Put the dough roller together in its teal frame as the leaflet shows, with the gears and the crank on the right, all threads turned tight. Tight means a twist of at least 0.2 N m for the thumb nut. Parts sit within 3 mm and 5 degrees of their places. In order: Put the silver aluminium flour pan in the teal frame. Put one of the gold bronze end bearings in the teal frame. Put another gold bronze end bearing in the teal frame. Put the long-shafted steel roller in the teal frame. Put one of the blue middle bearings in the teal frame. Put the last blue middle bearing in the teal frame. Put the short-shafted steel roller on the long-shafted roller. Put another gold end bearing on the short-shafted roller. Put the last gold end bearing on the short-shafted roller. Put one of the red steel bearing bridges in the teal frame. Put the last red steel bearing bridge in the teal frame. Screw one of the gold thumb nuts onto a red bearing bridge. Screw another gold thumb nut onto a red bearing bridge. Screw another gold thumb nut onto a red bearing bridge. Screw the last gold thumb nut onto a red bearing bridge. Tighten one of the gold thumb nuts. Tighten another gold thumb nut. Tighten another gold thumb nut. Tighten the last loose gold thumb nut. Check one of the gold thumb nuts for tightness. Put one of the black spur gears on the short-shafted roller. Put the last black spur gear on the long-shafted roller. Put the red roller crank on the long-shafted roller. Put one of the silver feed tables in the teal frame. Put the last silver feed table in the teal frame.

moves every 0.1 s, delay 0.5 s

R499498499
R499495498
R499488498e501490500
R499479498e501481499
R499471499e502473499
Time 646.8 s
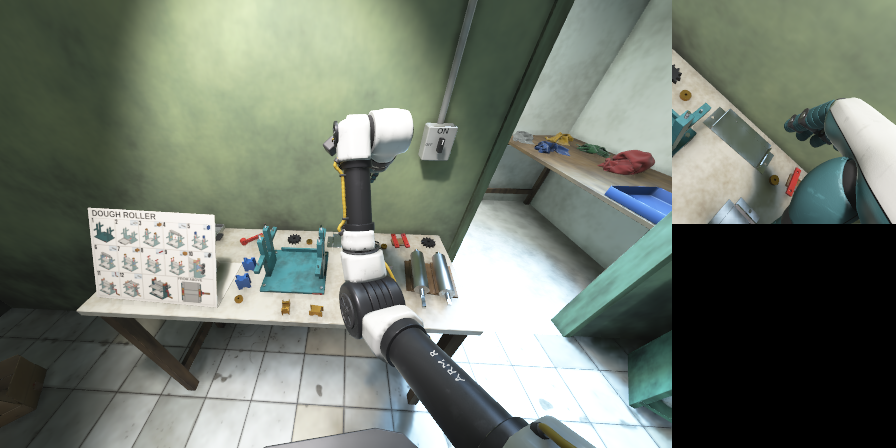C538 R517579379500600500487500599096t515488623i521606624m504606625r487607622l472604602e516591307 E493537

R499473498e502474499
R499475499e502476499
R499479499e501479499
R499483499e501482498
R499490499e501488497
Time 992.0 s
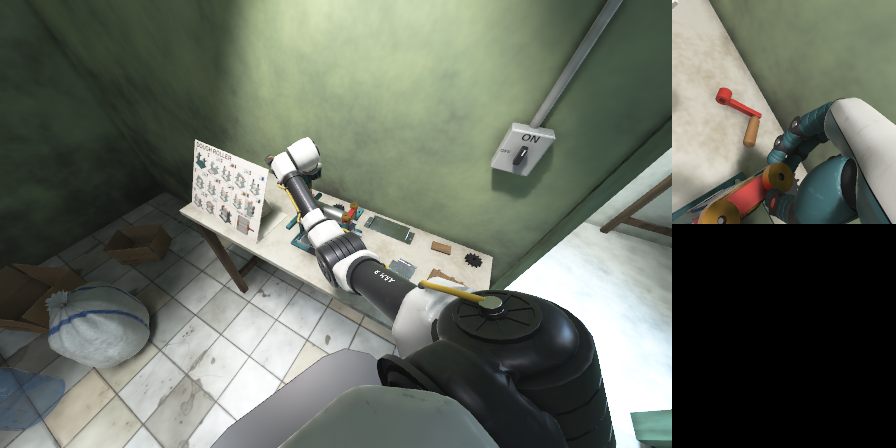C548 R474629414500600500496500600017t512531623i525563625m507564626r490543556l478542551e505602317 E466547

hold
Rt509525491i497488496m500484493
Rt504512497i499494498m500493497
Rt500499500i500501500m500501500
Rt500498500i500503500m500503500
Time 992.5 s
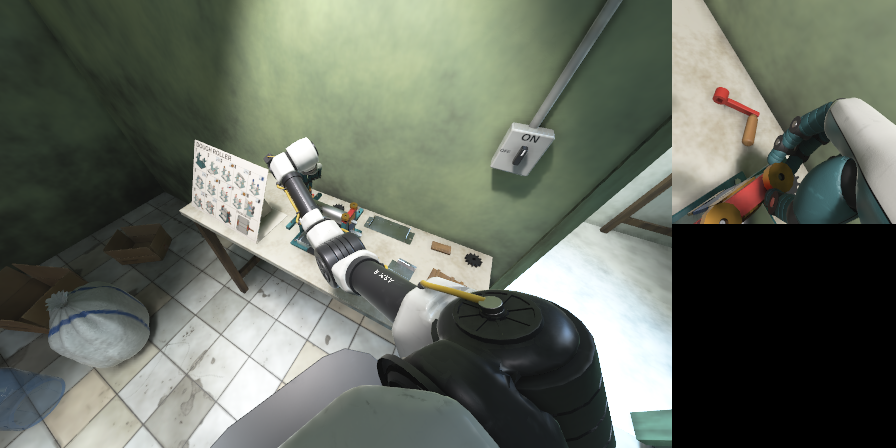C548 R474629414500600500498500600018t513531624i524563625m506564625r490543556l478542551e504602317 E466547

Rt500496500i500505500m500504500
Rt501493500i499507500m500506500r500499502l500499501
Rt502494500i499507500r500498506l501498505
Ri499503500m500502499r500499504l500499504
Rr500497504l501498504
Rm501499500r500498504l500499504
Rl501499504
hold
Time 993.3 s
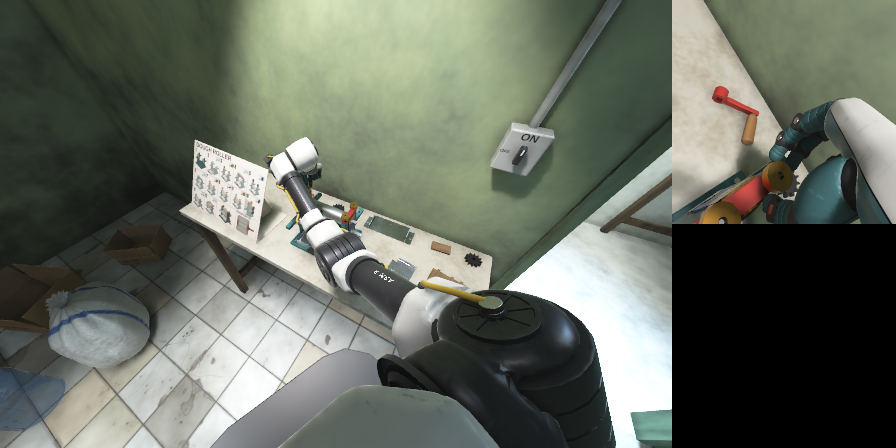C548 R474629414500600500498500600030t513525624i524570625m506570626r490543557l478541551e504602317 E466547

Rt501500501r500500502
Rl500500501
R500492498500499500500m500499499r500501501
R502474496500495500500t500501500i500499501m499500500r500501501
R506460493500491500500
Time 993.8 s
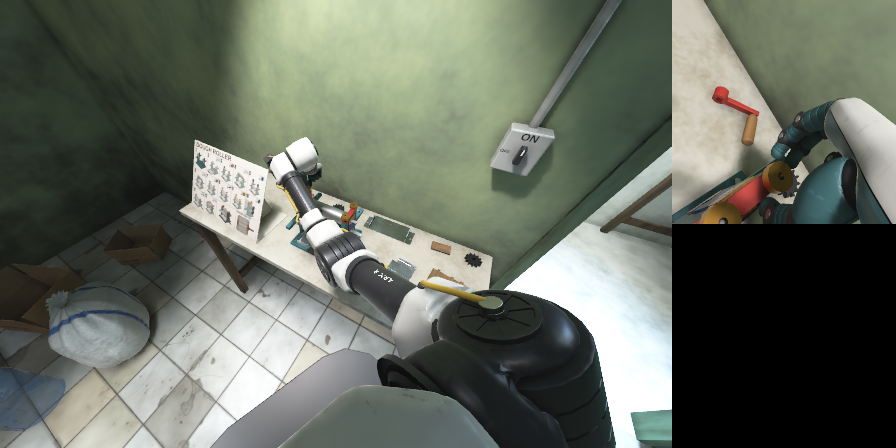C548 R474629414500600500498500600034t514522624i524571625m507571625r490540564l479539559e504602317 E466547

R512463485500485500500i500499500
R517475479500482500500
R521484476500480500500m501500500
R522489476500480500500
R521493476499480500500
R520496476499480500500
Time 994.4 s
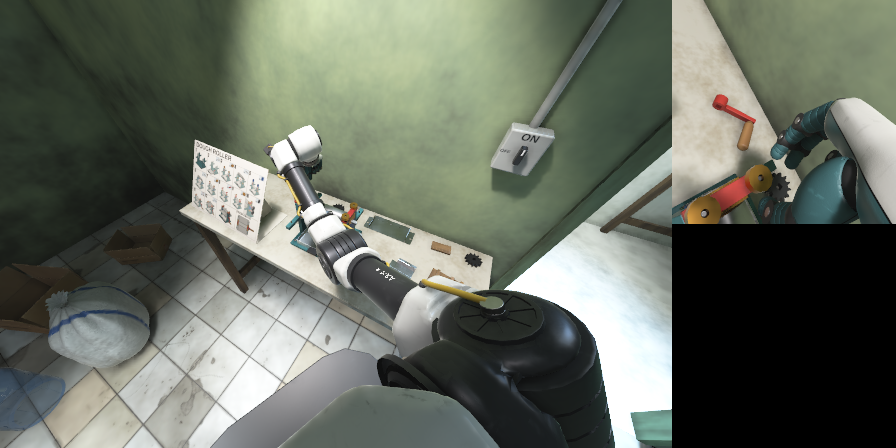C548 R476619412499600500490500599033t515523625i524571626m506570625r490540566l479539560e505601319 E466547

R520497477499480500500
R520498477500480500500
R520499477500480500500
R520501477499480500500
R520503477499480500500
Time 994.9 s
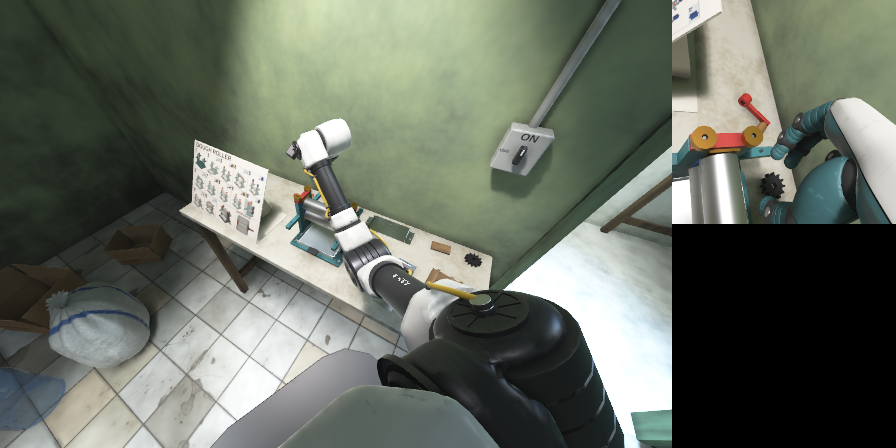C548 R486613401500600501456499590032t515523624i524570625m507571625r490540566l479539560e519608318 E466547

R520505477499480500500
R520508476499480500500
R520511476499481500500
R518515479499482501500
R514518484499485501500
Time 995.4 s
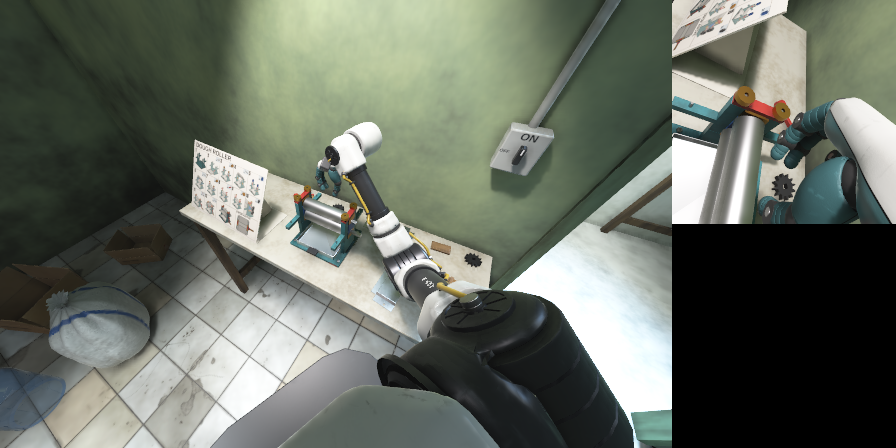C548 R496613390500600501428500569032t515523624i524570625m507571625r490540566l479539560e542611317 E466547

R508520490499489501500
R502519495499494500500
R499518499500497500500
R499515499500499500500
R500508499
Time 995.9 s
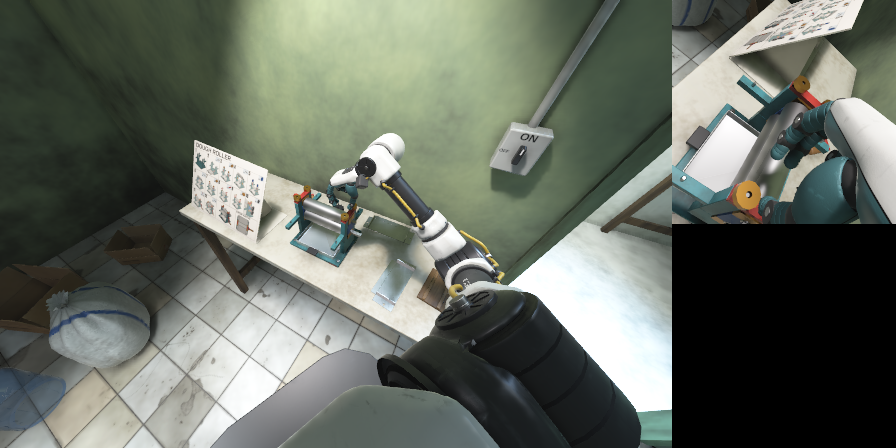C548 R506619380500600501409500541032t515523624i524570625m507571625r490540566l479539560e569605314 E466547

hold
hold
hold
hold
hold
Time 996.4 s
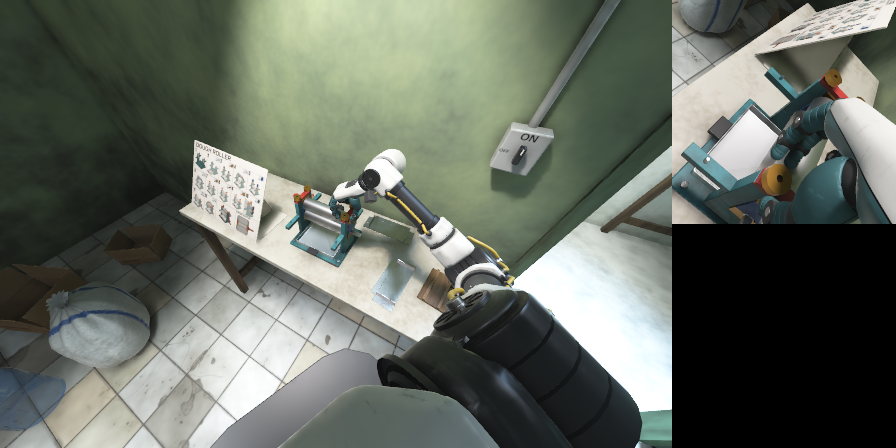C548 R508629378500600500406500533032t515523624i524570625m507571625r490540566l479539560e574605310 E466547

hold
R498499500
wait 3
Rt500505500i500496500m500495500
hold
Rt500505500i500496500m500495500
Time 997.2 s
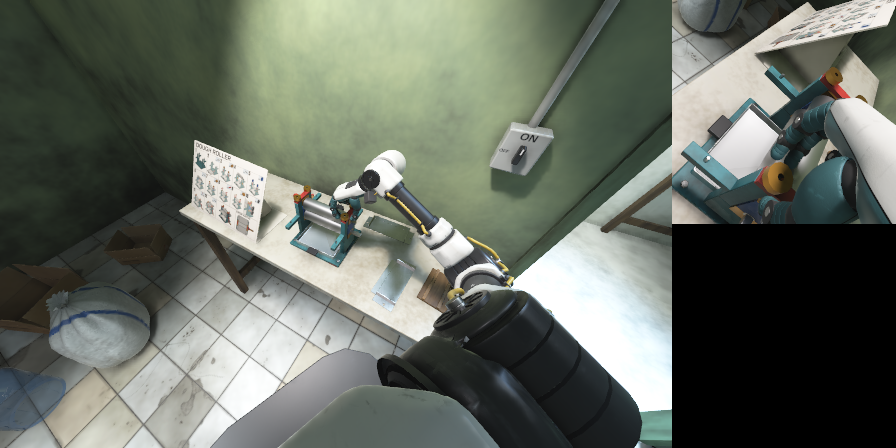C548 R507629378500600500406500533032t515523624i524570625m507571625r490540566l479539560e574605310 E466547

R499498499500501500500t500505500i500496500m500494500
R499498499500508500500t500505500i500496500m500494500
R499499499500516500500t500499500i500495500m500500499
R500499499500520500500t501506498i500498499m499496498
R500499499500520500500t502519494i499493498m499491496r500500498l500501498
R500499499501520500500t503525492i498491497m499487495r500500497l501500497
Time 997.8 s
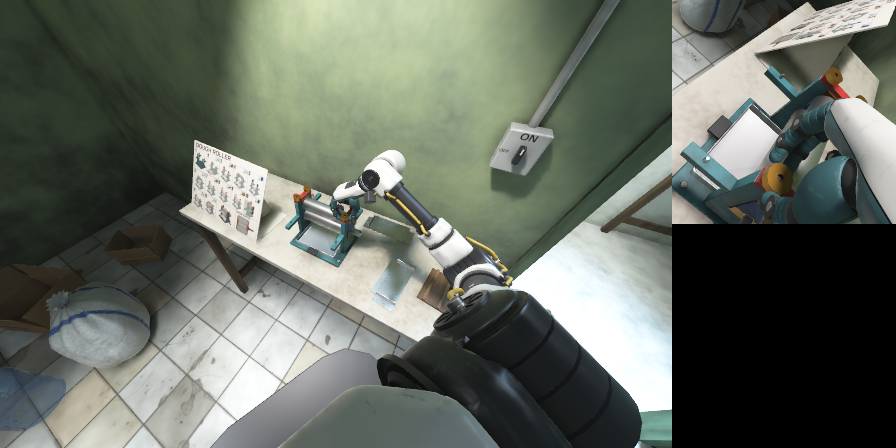C548 R507629378500600500406500533023t515527625i524566625m507566626r490540566l479539560e573606310 E466547

R499498499501520499500t502523493i498490497l501501497
R499498499500520499500r500500497l501501497
R499498499500520500500t502521493r500500497
R499498499500520500500l500500498
R499498499500520500500r500500497l500500498
